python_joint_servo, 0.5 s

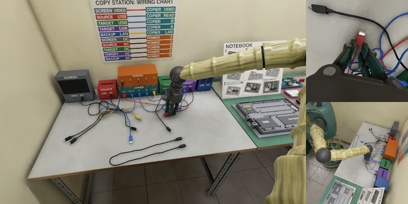R joints 123 53 40 110 -73 -60 -53, 686 -318 822, -1 10 -99, 99 11 0, 19. Torso joints 553. Base. Head -18 40. Camera 131 -28 1412, 73 -24 -64, -31 -95 0
arm.servo_j([2.155, 0.932, 0.700, 1.927, -1.271, -1.048, -0.930])
arm.gripper.move(0.019)
torso.move(0.553)
base.move(0.000, 0.000, 0.000)
head.move(-0.320, 0.699)

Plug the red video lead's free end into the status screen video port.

arm.servo_j([2.234, 0.897, 0.724, 1.976, -1.226, -1.079, -0.738])
arm.gripper.move(0.015)
torso.move(0.555)
